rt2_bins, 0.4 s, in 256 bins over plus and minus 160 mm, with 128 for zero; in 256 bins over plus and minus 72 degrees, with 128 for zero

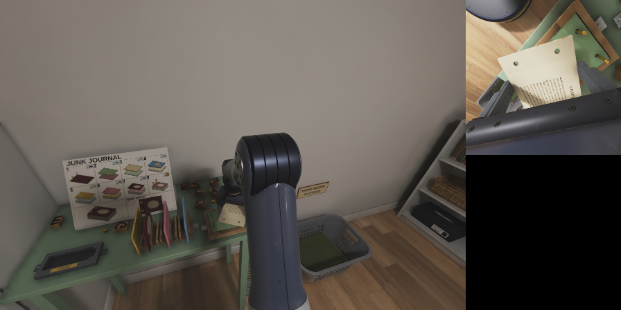R 506 -89 90, 0 0 -100, 60 80 0, 104. Base. Camera 24 118 696, 78 -33 -53, -39 -92 0

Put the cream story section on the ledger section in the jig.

0 145 142 129 129 127 61 43 128 128 128
